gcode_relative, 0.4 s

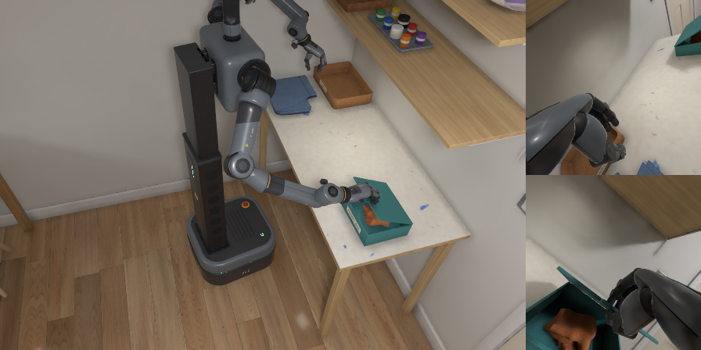R 373 -570 171, 52 -9 -85, 84 -13 53, 7, tips 18 38 120, 25 61 123, 6 62 122, -14 65 121. L 522 136 302, -1 0 -100, -82 57 0, 32, tips 17 -22 124, 26 -71 125, 6 -71 124, -15 -71 121. Base. Camera -484 -1341 1482, 30 60 -74, 90 -43 2

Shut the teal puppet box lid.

T1 G91 G1 X-16.6 Y0.6 Z-47.7 A0.0 B0.0 C0.0 S34.4
T1 M100 (thumb) -1.4 -18.9 3.5
T1 M100 (index) 1.6 12.9 1.7
T1 M100 (middle) 0.0 6.9 1.2
T1 M100 (ring) -0.6 3.9 0.1
T2 G91 G1 X0.0 Y0.0 Z0.0 A0.0 B0.0 C0.0 S32.4
